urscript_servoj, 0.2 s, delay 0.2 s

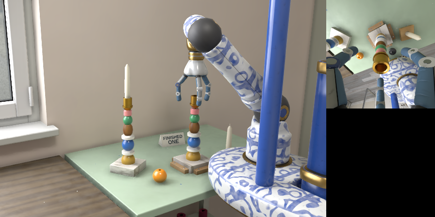R joints 98 -48 72 118 44 86 106, 380 50 274, -4 2 -100, -83 -55 2, 105, tips 0 -63 147, 50 29 147, -52 30 147. Torso joints 540. Base. Camera -719 966 613, 79 -55 -26, -57 -82 1
servoj([1.7050, -0.8310, 1.2480, 2.0623, 0.7758, 1.5057, 1.8520])
rq_move(66)
set_thumb([0.000, -0.063, 0.147])
set_index([0.050, 0.029, 0.147])
set_middle([-0.052, 0.030, 0.147])
set_torso([0.540])
set_base([0.000, 0.000, 0.0000])

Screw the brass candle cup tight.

servoj([1.5818, -0.5683, 1.3326, 2.0720, 0.5802, 1.3133, 1.1209])
rq_move(123)
set_thumb([0.000, -0.050, 0.147])
set_index([0.034, 0.020, 0.140])
set_middle([-0.036, 0.020, 0.143])
